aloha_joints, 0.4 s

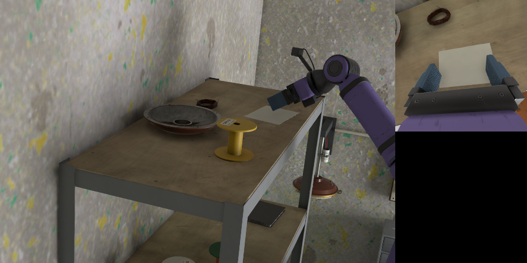R joints 59 -25 20 79 31 73 159, 577 -120 451, 81 -14 -57, -17 -99 0, 94. Camera 253 1443 881, 32 -89 -32, -93 -36 7
[1.025, -0.443, 0.355, 1.379, 0.544, 1.276, 2.777, 1.00]

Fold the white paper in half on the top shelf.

[1.017, -0.456, 0.362, 1.463, 0.552, 1.207, 2.749, 1.00]
